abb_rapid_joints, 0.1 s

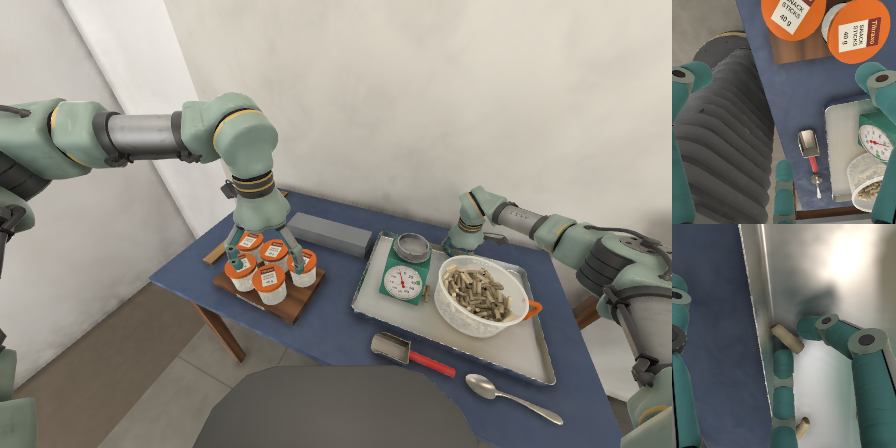R joints 79 44 -92 67 -135 92 57, 613 -411 803, 12 -20 -97, -51 83 -23, 68, tips 0 -85 146, 18 10 146, -18 10 147. L joints 113 34 -96 115 -104 107 41, 420 126 1029, 0 0 -100, 100 -9 0, 119, tips 0 68 147, 59 -33 147, -59 -34 147. Torso joints 323. Base. Head 0 40. Camera 112 -1 1367, 76 0 -65, 0 -100 0
T_ROB_R: MoveAbsJ [79.2,43.6,-91.6,67.0,-134.7,92.1,57.5], vmax, fine, tool0;
T_ROB_R: g_MoveTo 68.4;
T_ROB_R: Set_thumb [0.0,-85.4,146.4];
T_ROB_R: Set_index [17.6,10.1,146.3];
T_ROB_R: Set_middle [-18.3,10.0,146.8];
T_ROB_L: MoveAbsJ [112.6,33.9,-96.4,114.8,-104.4,106.6,40.6], vmax, fine, tool0;
T_ROB_L: g_MoveTo 119.3;
T_ROB_L: Set_thumb [0.0,67.6,146.6];
T_ROB_L: Set_index [58.8,-33.4,146.7];
T_ROB_L: Set_middle [-58.8,-33.6,146.5];
Set_torso [323.0];
Set_base [0.0,0.0,0.0];
Set_head [0.0,40.1];

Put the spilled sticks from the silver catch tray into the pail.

T_ROB_R: g_MoveTo 55.6;
T_ROB_R: Set_thumb [0.0,-85.2,146.4];
T_ROB_R: Set_index [9.2,5.2,147.3];
T_ROB_R: Set_middle [-9.8,6.1,147.3];
T_ROB_L: g_MoveTo 119.8;
T_ROB_L: Set_thumb [0.0,67.8,146.6];
T_ROB_L: Set_index [59.0,-33.7,146.6];
T_ROB_L: Set_middle [-59.1,-33.9,146.5];
Set_head [0.1,40.1];
